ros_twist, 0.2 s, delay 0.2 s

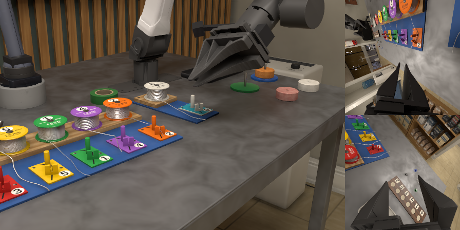R 308 -363 115, 64 48 -60, 77 -38 51, 75. L 375 152 107, 0 -80 -59, 26 57 -78, 13. Camera 833 -338 300, -68 64 -36, 68 73 1

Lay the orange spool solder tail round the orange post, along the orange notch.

finished: true
